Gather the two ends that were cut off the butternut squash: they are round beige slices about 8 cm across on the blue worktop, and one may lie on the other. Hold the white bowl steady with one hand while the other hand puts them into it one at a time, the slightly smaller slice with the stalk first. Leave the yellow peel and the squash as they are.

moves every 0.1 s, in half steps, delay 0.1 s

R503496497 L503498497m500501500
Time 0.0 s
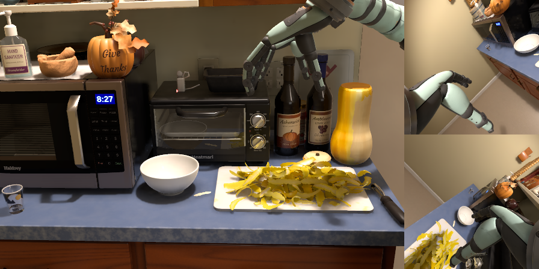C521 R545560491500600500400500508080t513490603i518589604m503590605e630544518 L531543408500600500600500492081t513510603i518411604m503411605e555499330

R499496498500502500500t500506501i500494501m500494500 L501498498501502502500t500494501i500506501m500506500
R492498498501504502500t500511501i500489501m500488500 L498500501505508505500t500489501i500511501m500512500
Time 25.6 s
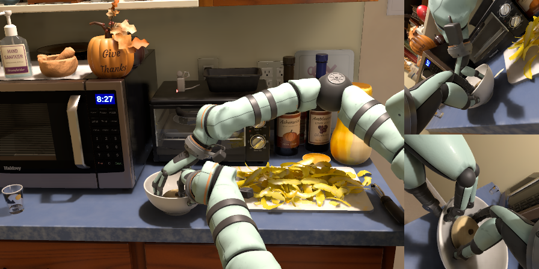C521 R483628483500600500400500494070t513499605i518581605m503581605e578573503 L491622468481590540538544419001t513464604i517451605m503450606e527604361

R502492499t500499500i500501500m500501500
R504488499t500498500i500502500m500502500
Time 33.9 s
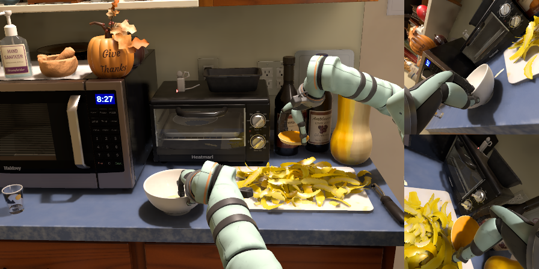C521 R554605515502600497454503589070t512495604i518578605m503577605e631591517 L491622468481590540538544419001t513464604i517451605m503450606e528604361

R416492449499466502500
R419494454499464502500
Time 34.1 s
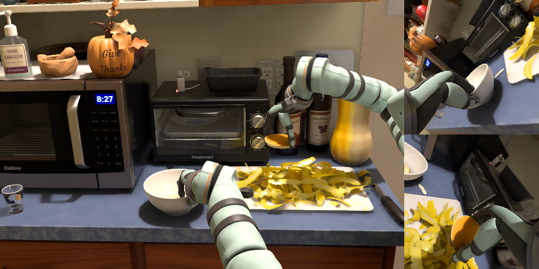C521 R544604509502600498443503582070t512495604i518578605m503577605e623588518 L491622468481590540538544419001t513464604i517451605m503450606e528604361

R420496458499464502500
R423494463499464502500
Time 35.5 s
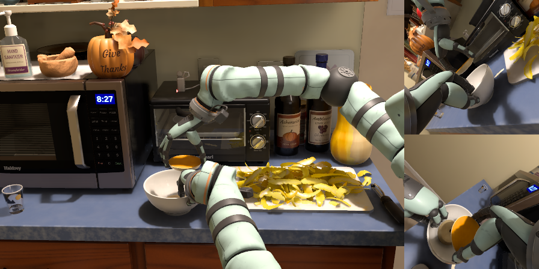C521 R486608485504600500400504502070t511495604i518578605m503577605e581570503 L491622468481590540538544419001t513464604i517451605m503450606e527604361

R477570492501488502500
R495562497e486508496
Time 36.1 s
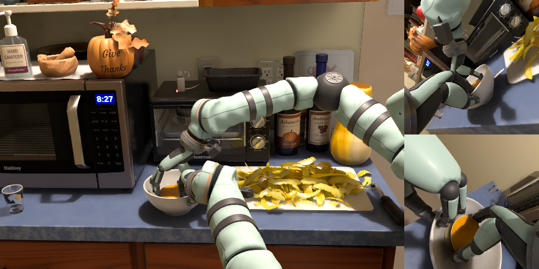C521 R482625484503600500400503495070t511495604i518578605m503577605e576572501 L491622468481590540538544419001t513464604i517451605m503450606e528604361

hold
Rt501509501
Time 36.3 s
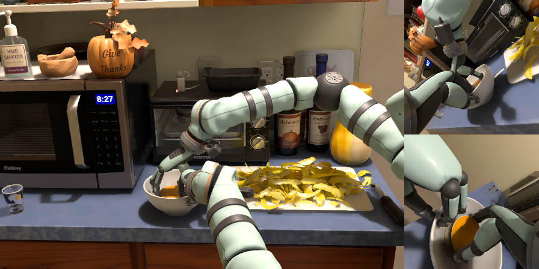C521 R482625484503600500400503495070t511495604i518578605m503577605e575572501 L491622468481590540538544419001t513464604i517451605m503450606e527604361

R502496499t500504501i500498500m500499500
R502494499t500499500i500501500m500501500
Rt500499500
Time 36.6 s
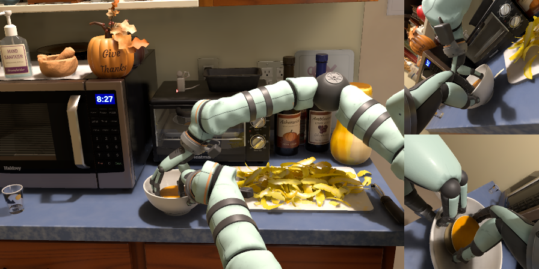C521 R482625484503600500400503495071t511494604i518578605m503577605e575572501 L491622468481590540538544419001t513464604i517451605m503450606e528604361

R503494497t500499500i500502500m500502500
R503494497t500498500i500502500m500503500
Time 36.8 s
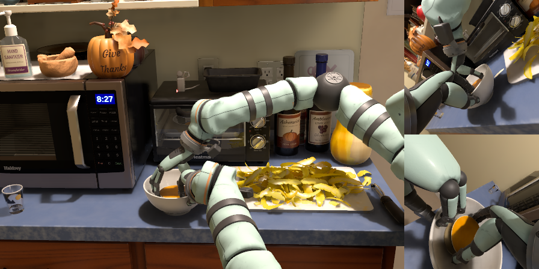C521 R482625484503600500400503495073t511493604i518579605m503578605e576572501 L491622468481590540538544419001t513464604i517451605m503450606e528604361

Rt500496499i500505500m500505500
Rt501496499i500506500m500510500
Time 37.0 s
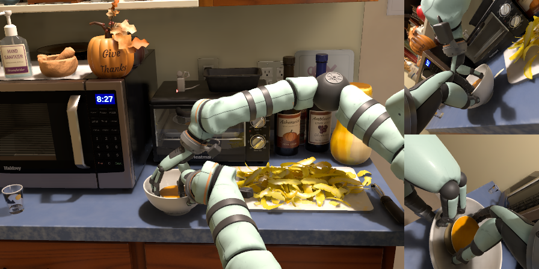C521 R482625484503600500400503495075t511492604i518580605m503579605e576572501 L491622468481590540538544419001t513464604i517451605m503450606e527604361

Rt501498500i500505500
Ri500504499 Lm500504498
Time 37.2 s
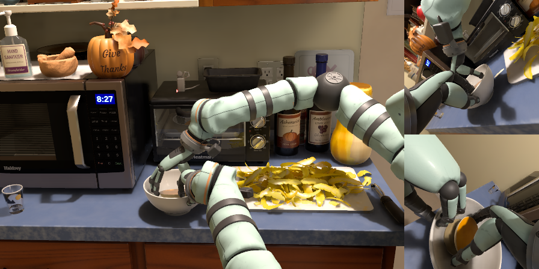C521 R482625484503600500400503495080t511490603i518585605m503584605e576572501 L491622468481590540538544419001t513464604i517451605m503450606e527604361

R503490497 Lt500498499i500501499m500502499
R503480497 Lt500501500i500499500m500499500
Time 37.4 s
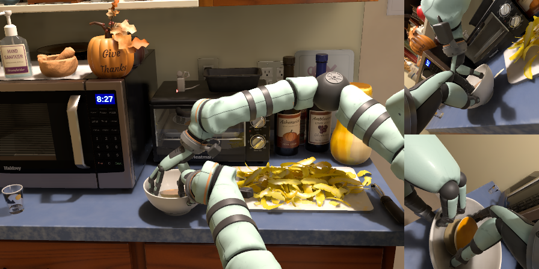C521 R482625484503600500400503495080t512488603i518587605m503589605e576572501 L491622468481590540538544419001t513464604i517451605m503450606e527604361

R502468499500498500500
R502456499 Lt500502500i500499500m500498500
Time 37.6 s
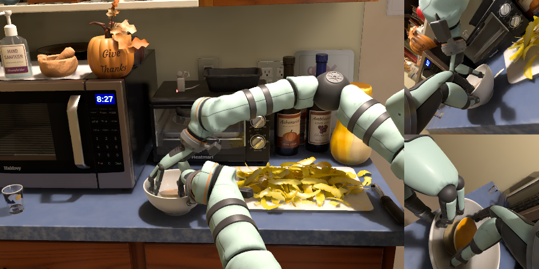C521 R482622484503600500400503495080t512489603i518587605m503589605e576571501 L491622468481590540538544419002t513464604i517450605m503449606e527604361

R509438498501500498500 Lt500503500i500498500m500498500
R518420496 Lt500505500i500497500m500497500
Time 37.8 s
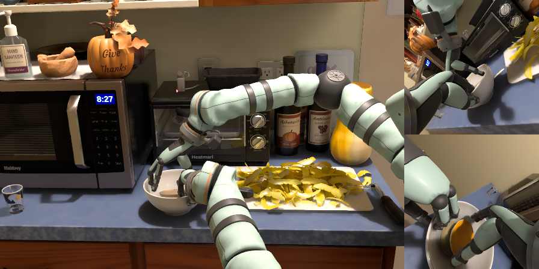C521 R482617484503600500400503494080t512489603i518587605m503589605e577569501 L491622468481590540538544419004t513465604i517449605m503448606e527604361

R536418497 L504492493t500514501i500491500m500492500
R559428497 L506482491t500518501i500487500m500488499
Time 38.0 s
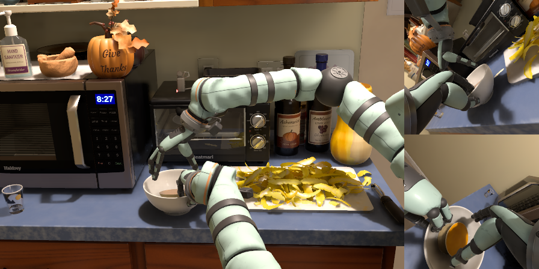C521 R484608484504600500400504495080t512489603i518587605m503589605e580567501 L491622468481590540538544419008t513467604i517447605m503446606e527604360

R577440498 L510470486t500517500i500487500m500488499
R587450500 L511460480t500511500i500493500m500493500
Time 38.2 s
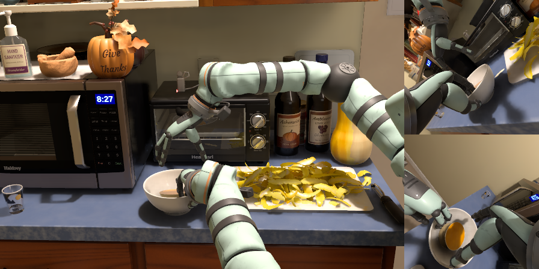C521 R489603484504600500400504495080t512489603i518588605m503589605e583567503 L491620467481590540538544419022t513476604i517441605m503441606e527604360

R587458498 L513444473
R582464497498500499500 L517428465
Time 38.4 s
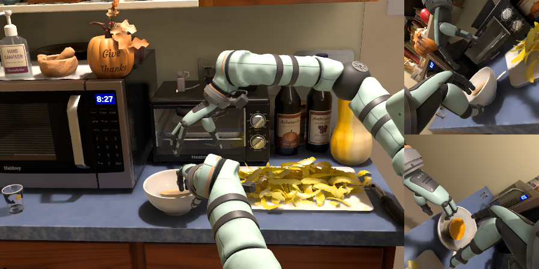C521 R498597484503600500400503495080t512489603i518588605m503589605e590567507 L492616465481590540538544419037t512484604i517434605m503434605e526602358

R567470497 L521420460
R548478498501500498500 L521422458e492456469
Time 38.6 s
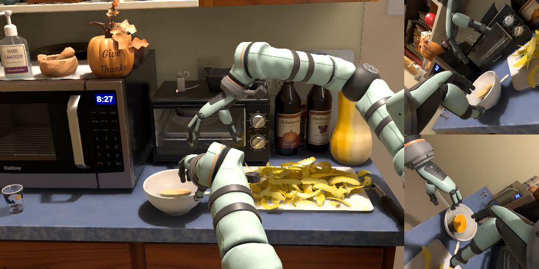C521 R509593485502600500400502495080t512489603i518588605m503589605e598571511 L494607461481590540538544419040t512486604i517434605m503434606e524596353

R528486497 L517436465
R511494497 L511456474
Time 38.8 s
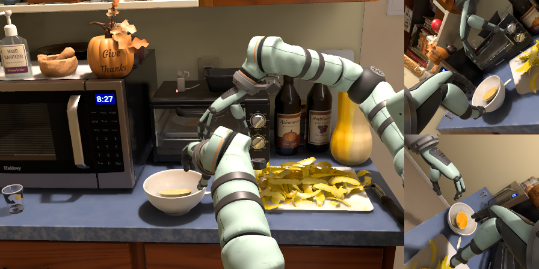C521 R513591485503600500400503495080t512489603i518588605m503589605e600572512 L496600457481590540538544419040t512487604i517434605m503434606e524593351

L506474485
L504488493
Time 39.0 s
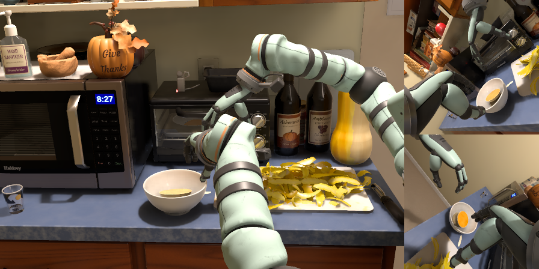C521 R514591484503600500400503495080t512489603i518588605m503589605e600572512 L497595455481590540538544419040t512487604i517434605m503434606e523590349

hold
hold
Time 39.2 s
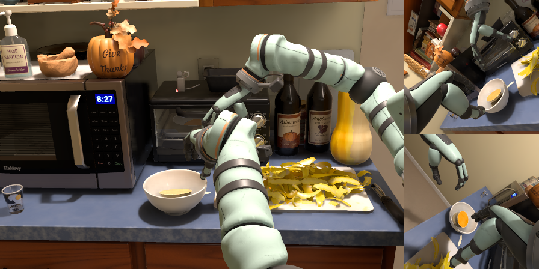C521 R514591485503600500400503495080t512489603i518588605m503589605e600572512 L497594454481590540538544419040t512487604i517434605m503434606e523590348

hold
hold
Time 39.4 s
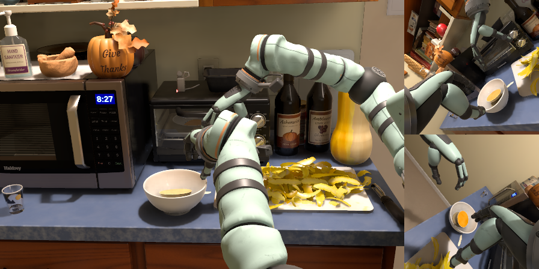C521 R514591485504600500400504495080t512489603i518588605m503589605e600572512 L497594454481590540538544419040t512487604i517434605m503434606e523590348

R503496497
hold
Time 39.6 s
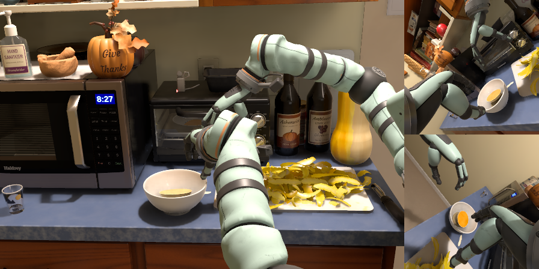C521 R514591485504600500400504495080t512489603i518588605m503589605e600572512 L497594454481590540538544419040t512487604i517434605m503434606e523590348

hold
hold
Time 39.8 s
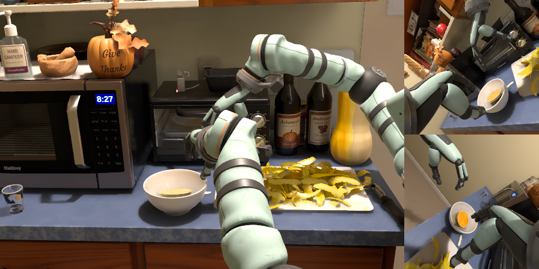C521 R514591485504600500400504495080t512489603i518588605m503589605e600572512 L497594454481590540538544419040t512487604i517434605m503434606e523590348

hold
hold
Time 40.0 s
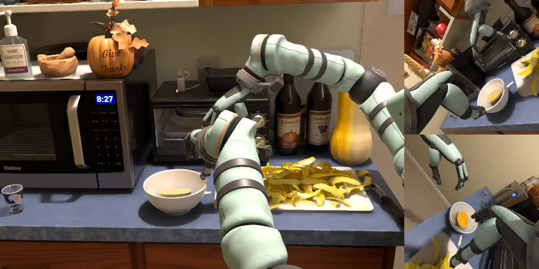C521 R514591485504600500400504495080t512489603i518588605m503589605e600572512 L497594454481590540538544419040t512487604i517434605m503434606e523590348

done
